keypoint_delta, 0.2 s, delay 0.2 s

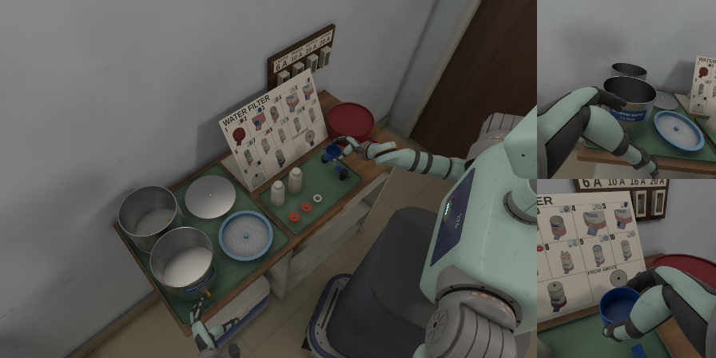R 240 956 756, -74 67 -1, -1 0 100, 52, tips 13 6 104, 18 70 105, 4 72 105. L -122 872 184, 38 58 72, 89 0 -46, 81, tips 13 10 103, 18 -89 104, 3 -90 105. Base. Camera 1870, 0 83 55, 100 0 0

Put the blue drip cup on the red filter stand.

R573502504490500574526500539t500515499i499491499m500495499 L500500500t500500500i500500500m500500500
